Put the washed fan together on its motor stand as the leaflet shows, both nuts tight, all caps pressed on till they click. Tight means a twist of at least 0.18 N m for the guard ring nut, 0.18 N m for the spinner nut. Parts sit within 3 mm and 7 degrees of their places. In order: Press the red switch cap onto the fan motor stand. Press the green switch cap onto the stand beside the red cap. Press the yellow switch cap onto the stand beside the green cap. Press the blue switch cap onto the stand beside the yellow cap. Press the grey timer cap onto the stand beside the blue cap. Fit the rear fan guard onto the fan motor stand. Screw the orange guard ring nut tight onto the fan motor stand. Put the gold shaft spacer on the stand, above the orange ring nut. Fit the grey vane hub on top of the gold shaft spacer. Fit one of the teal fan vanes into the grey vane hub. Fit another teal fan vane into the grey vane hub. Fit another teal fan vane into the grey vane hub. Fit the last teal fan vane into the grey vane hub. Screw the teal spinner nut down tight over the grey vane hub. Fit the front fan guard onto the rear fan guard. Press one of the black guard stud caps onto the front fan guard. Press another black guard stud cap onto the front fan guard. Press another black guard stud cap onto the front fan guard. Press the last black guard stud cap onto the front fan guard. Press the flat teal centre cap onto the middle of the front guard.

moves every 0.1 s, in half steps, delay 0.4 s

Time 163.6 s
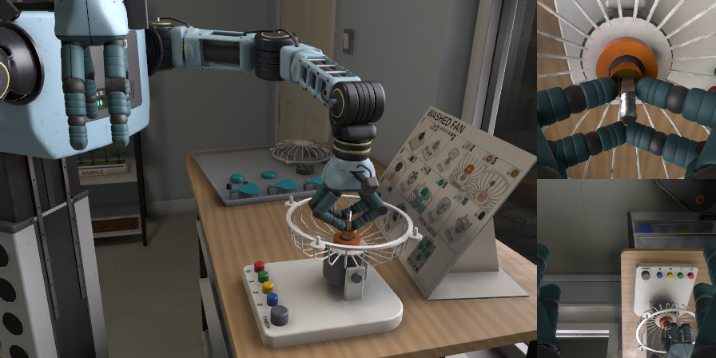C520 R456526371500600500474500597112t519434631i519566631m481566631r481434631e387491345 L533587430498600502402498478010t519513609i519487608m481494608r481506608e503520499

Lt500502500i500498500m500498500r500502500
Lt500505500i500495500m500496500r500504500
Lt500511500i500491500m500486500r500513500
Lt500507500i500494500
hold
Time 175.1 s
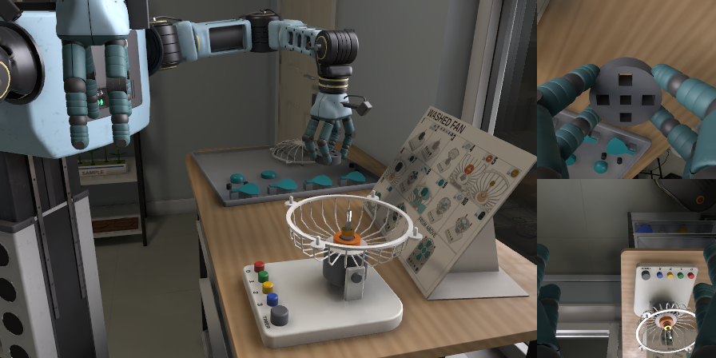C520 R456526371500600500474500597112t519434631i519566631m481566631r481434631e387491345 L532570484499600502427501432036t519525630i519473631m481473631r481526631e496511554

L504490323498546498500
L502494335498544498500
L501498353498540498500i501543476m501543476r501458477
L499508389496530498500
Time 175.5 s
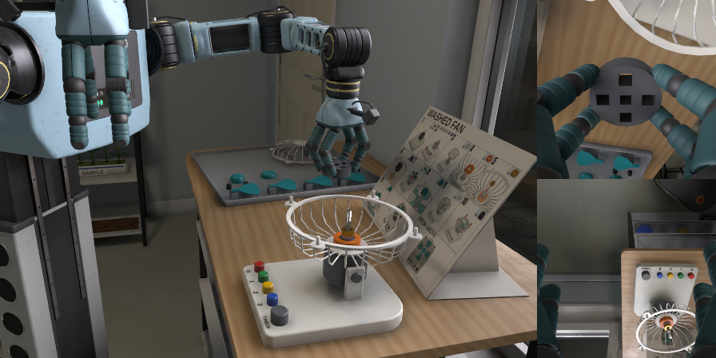C520 R456526371500600500474500597112t519434631i519566631m481566631r481434631e387491345 L533567457499600503413500451036t519525630i519473631m481473631r481526631e504510530

L499516426496520498500
L500516460
L502512484498506498500
hold
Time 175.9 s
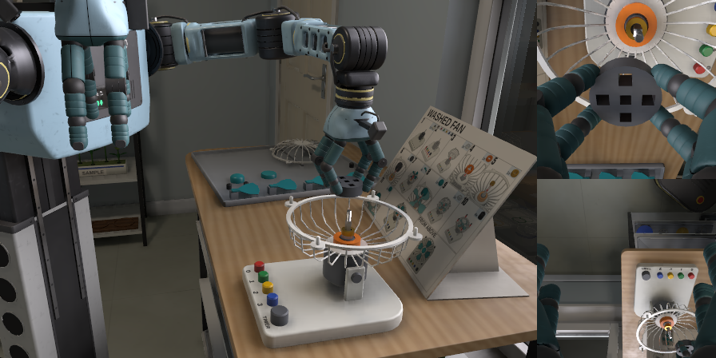C520 R456526371500600500474500597112t519434631i519566631m481566631r481434631e387491345 L533567432499600503404500472036t519525630i519473631m481473631r481526631e504510504

hold
hold
hold
Li501543476m501543476r501458477
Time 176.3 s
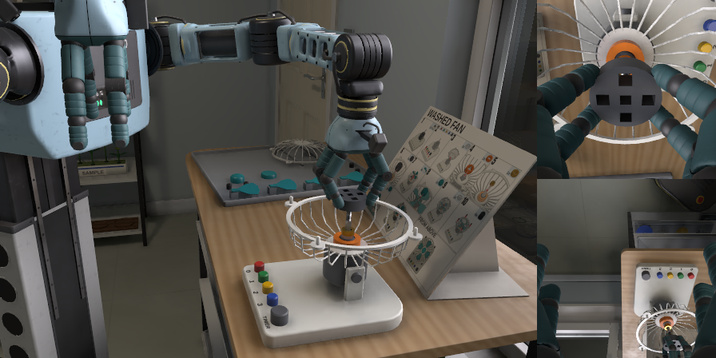C520 R456526371500600500474500597112t519434631i519566631m481566631r481434631e387491345 L533569425500600502402500478036t519525630i519473631m481473631r481526631e501512494

Li501543476m501543476r501458477
L499498508i501543476m501543476r501458477
Li501543476m501543476r501458477
Lt499474490i501543476m501543476r501458477
Li501543476m501543476r501458477
Li501543476m501543476r501458477
Li501543476m501543476r502458477
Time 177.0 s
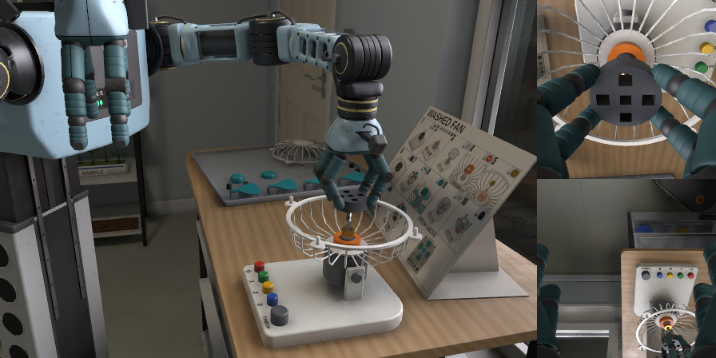C520 R456526371500600500474500597112t519434631i519566631m481566631r481434631e387491345 L533569425500600502402501479036t519525630i519473631m481473631r481526631e501512494

Li502543476m502543476r502458477
L498500504i502543476m502543476r502458477
L498504504i502543476m502543476r502458477
L498510502i502543476m502543476r502458477
L498514502498500500500i502543476m502543476r502458477
L498518502i502543476m502543476r502458477
L498522502i502543476m502543476r502458477
L498526504i502543476m502543476r502458477
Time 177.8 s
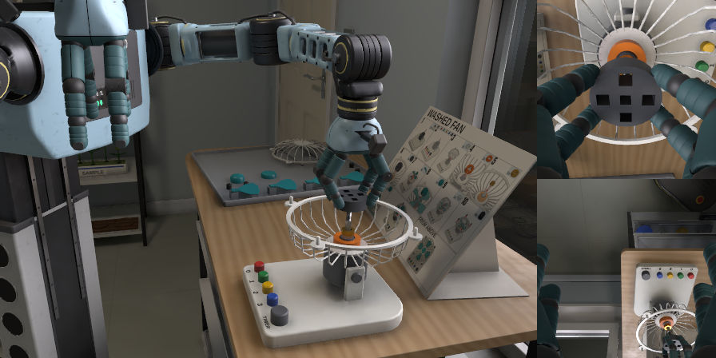C520 R456526371500600500474500597112t519434631i519566631m481566631r481434631e387491345 L533569426500600502402501479036t519525630i519473631m481473631r481526631e501512494

L498528504i502543476m502543476r502458477
L498528504i502543476m502543476r502458477
L500526502i502543476m502543476r502458477
L500526502i502543476m502543476r502458477
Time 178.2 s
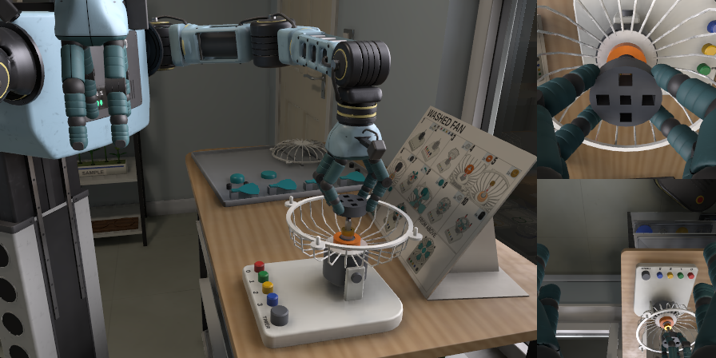C520 R456526371500600500474500597112t519434631i519566631m481566631r481434631e387491345 L533572425501600502402501479036t519525630i519473631m481473631r481526631e501514495

L500524504i502543476m502543476r502458477
L498522504i502543476m502543476r502458477
L498516504i502543476m502543476r502458477
Li502543476m502543476r502458477
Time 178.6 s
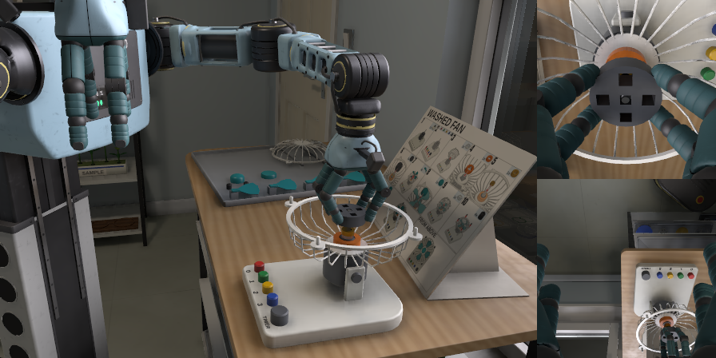C520 R456526371500600500474500597112t519434631i519566631m481566631r481434631e387491345 L533576425500600501402501479036t519525630i519473631m481473631r481526631e501516495

Li502543476m502543476r502458477
Li502543476m502543476r502458477
Li502543476m502543476r502458477
Li502543476m502543476r502458477
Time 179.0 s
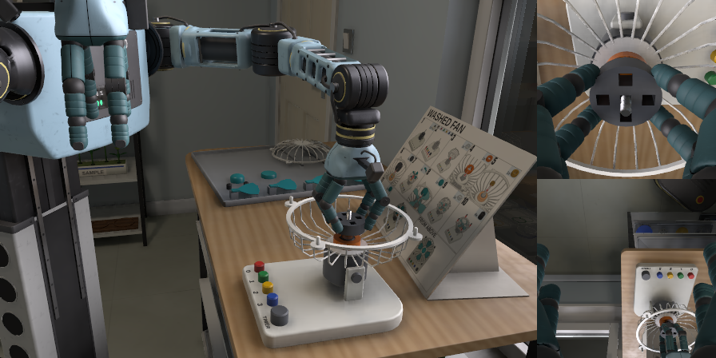C520 R456526371500600500474500597112t519434631i519566631m481566631r481434631e387491345 L533580425500600501402501479036t519525630i519473631m481473631r481526631e501518494

Lt499478492i502538481m502538481r502463482
Lt499490498i501517495m501518495r501483495
Lt500501500i500499500m500499500r500501500
Lt500503500i500497500m500497500r500503500
Lt500504500i500496500m500496500r500504500
Lt500507500i500494500m500494500r500507500
Lt499508501i500493500m500494500r500508500
Lt499505501i500496500m500496500r500505500
Lr500502500
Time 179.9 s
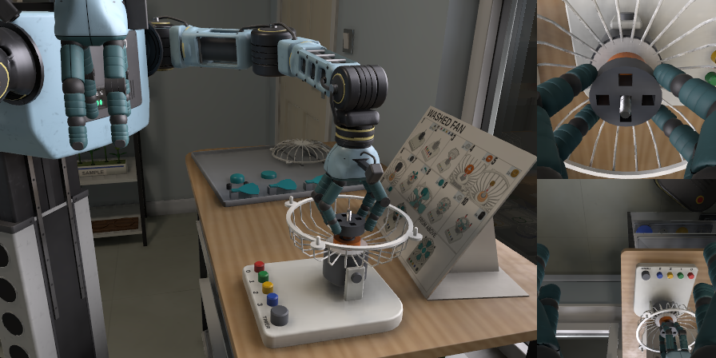C520 R456526371500600500474500597112t519434631i519566631m481566631r481434631e387491345 L533580425501600501402501479042t519528630i519470631m481470631r481529631e501518495

L498484502
L500468502
L500450502
L498438502
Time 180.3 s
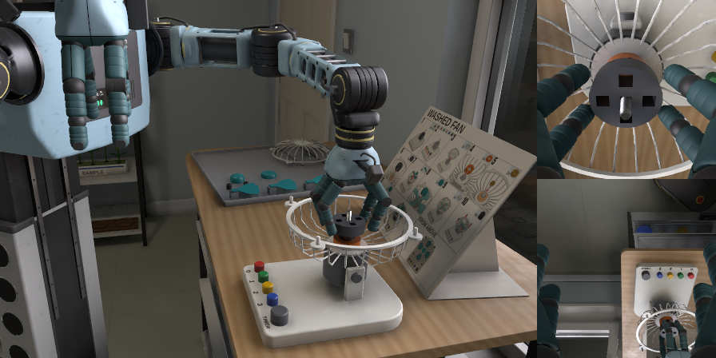C520 R456526371500600500474500597112t519434631i519566631m481566631r481434631e387491345 L533580425500600501402501479055t519536631i519465631m481465631r481535631e501518495

L498446504
hold
hold
hold
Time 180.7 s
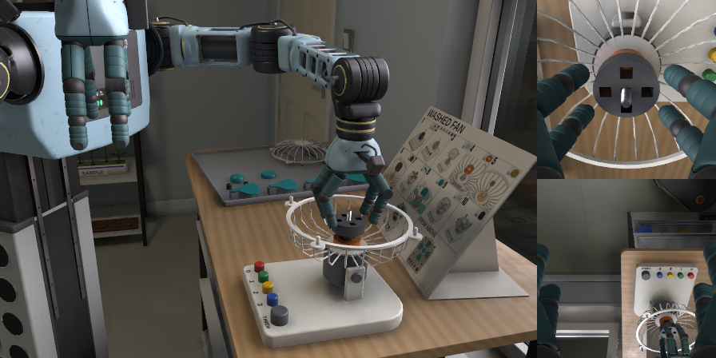C520 R456526371500600500474500597112t519434631i519566631m481566631r481434631e387491345 L534576425501600501402501479055t518535631i519465631m481465631r481535631e501516495

hold
hold
L497482508500494500500t500491500i500509500m500509500r500491500
L494466516498484500500t500488500i500512500m500512500r500488500
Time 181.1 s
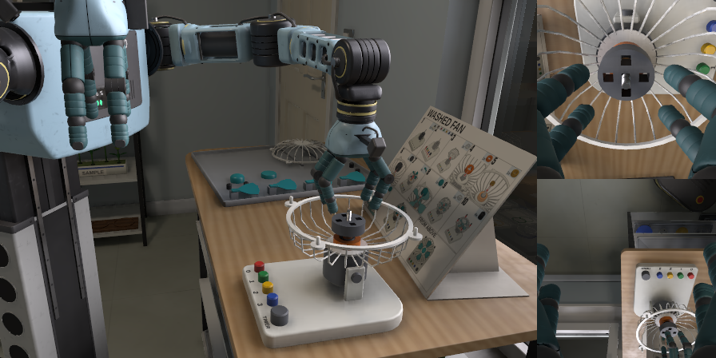C520 R456526371500600500474500597112t519434631i519566631m481566631r481434631e387491345 L533570425501600501402501479055t518535631i519465631m481465631r481535631e501513495

L488462539494458497500t500488500i500512500m500512500r500488500
L482470564490430495500t500490500i500511500m500511500r500489500e521474591
L473484590487402493500t500493498i500511497m500511497r500489497e522478623
L467494607487384491500t500496500i500503500m500504500r500497500e513474636
L462502617487374491500t500493498i500510497m500511497r500490497e504484637
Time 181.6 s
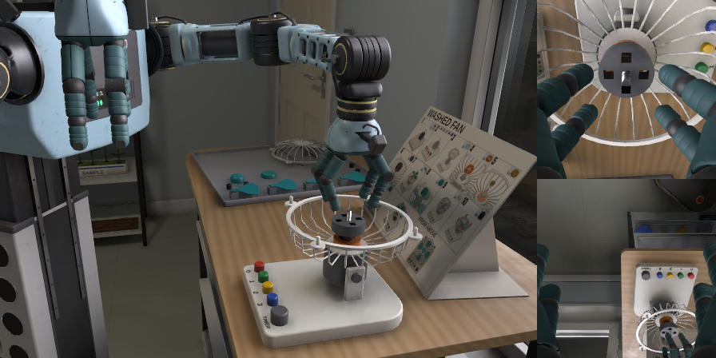C520 R456526371500600500474499597112t519434631i519566631m481566631r481434631e387491345 L533569426500600501403501476043t518529631i519470631m481470631r481530631e502512496

L456504620487370489500t500485494i500522491m500522491r500478491e493482632
L452506622491370487500t500497499i500504499m500504499r500496499
L450506622494368483500t500505502i500494503m500493503r500506503
L446508623498368484500
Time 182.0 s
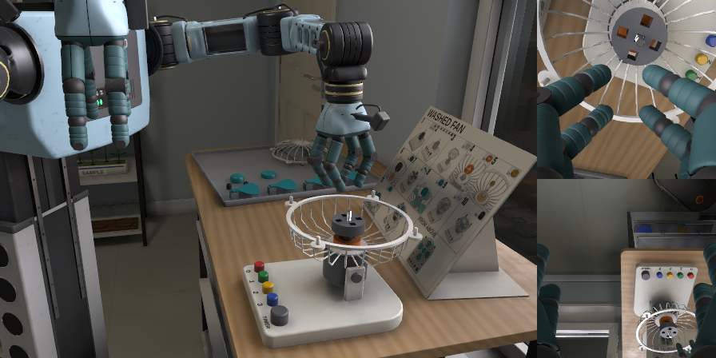C520 R456526371500600501474499597112t519434631i519566631m481566631r481434631e387491345 L531565436505600497421502439021t518519630i519482630m481482630r481518630e505508512

L444510621502368482500
L442512621504368482500
L440514619508368485500
L438518616512368485500e484500541
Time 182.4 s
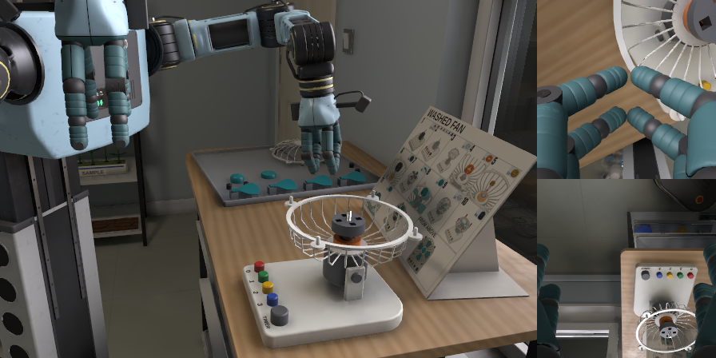C520 R456526371500600501474499597112t519434631i519566631m481566631r481434631e387491345 L525566454515599497477501403006t518513629i519490627m481490628r481510628e503506531

L437522612515368487500e487500533
L435528610517368490500
L433532608519366492500
L433538606521366494500
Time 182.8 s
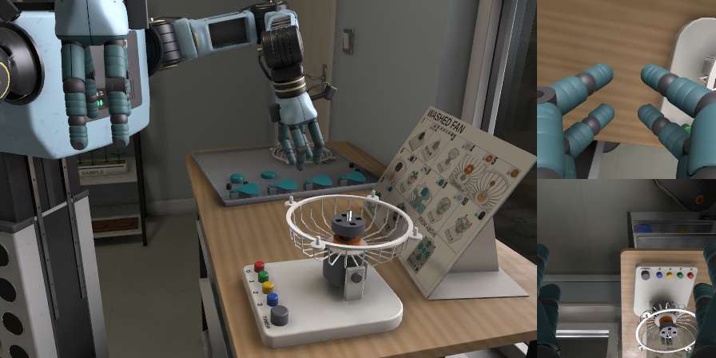C520 R456526371500600501474499597112t519434631i519566631m481566631r481434631e387491345 L516568473522597510544500410020t518518631i519482631m481482631r481518631e500505543

L433544604522366498500
L436550602522368502500
L436554598521368506500
L438556596521368510500e448538575
